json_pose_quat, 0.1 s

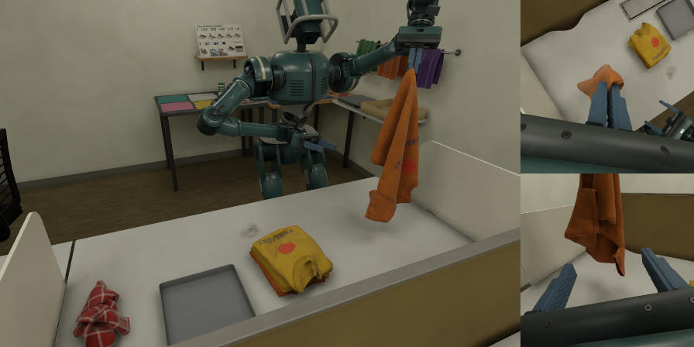R 412 -78 263, 89 45 -5, 45 -86 23, 86. L 598 63 554, 37 -33 -87, -68 -74 0, 4. Base. Camera 1319 -682 706, -83 32 -46, 36 93 0
{"right": {"position": [0.412, -0.078, 0.263], "rotation": [0.082, -0.681, -0.248, -0.684], "gripper": 0.086}, "left": {"position": [0.598, 0.063, 0.554], "rotation": [0.091, 0.900, -0.352, 0.240], "gripper": 0.004}, "base": [0.000, 0.000, 0.000]}

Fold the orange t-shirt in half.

{"right": {"position": [0.418, -0.077, 0.261], "rotation": [0.036, -0.651, -0.256, -0.714], "gripper": 0.082}, "left": {"rotation": [0.092, 0.900, -0.352, 0.240], "gripper": 0.000}}
